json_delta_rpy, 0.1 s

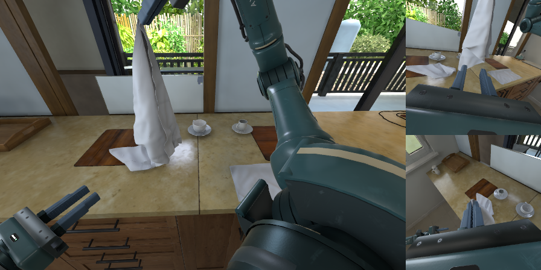R 465 -290 555, 79 17 -58, 22 -98 0, 2. L 421 -47 226, 26 -97 0, -97 -26 1, 30. Head -47 34. Camera 90 -65 528, 56 -61 -55, -73 -68 0

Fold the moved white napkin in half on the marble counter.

{"right": {"grip": 0.00}}
